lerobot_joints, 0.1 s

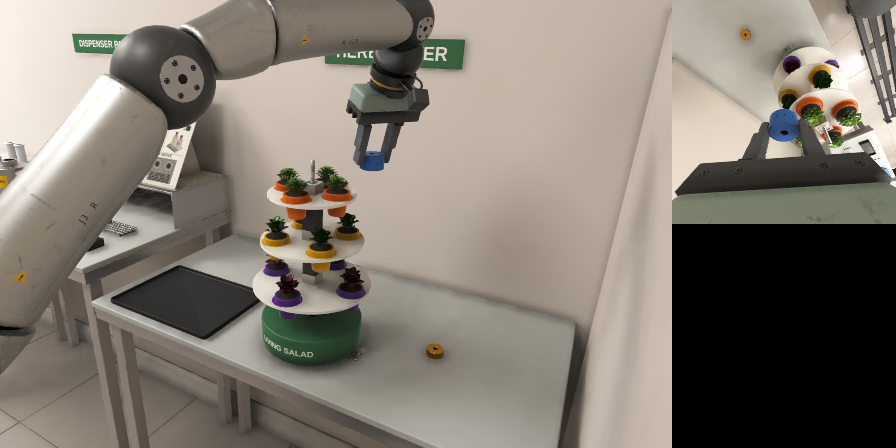R joints 17 38 -6 47 23 90 -75, 665 -141 387, 20 28 -94, -82 57 0, 41. Torso joints 437. Base. Camera -58 -470 560, 82 45 -35, 49 -87 2
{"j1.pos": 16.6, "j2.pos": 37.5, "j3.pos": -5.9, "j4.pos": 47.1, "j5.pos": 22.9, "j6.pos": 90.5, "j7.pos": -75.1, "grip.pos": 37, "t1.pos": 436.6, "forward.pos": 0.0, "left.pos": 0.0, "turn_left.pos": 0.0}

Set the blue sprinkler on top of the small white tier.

{"j1.pos": 10.5, "j2.pos": 31.8, "j3.pos": -7.0, "j4.pos": 52.2, "j5.pos": 21.7, "j6.pos": 87.4, "j7.pos": -63.4, "grip.pos": 28, "t1.pos": 436.5, "forward.pos": 0.0, "left.pos": -0.2, "turn_left.pos": 0.0}
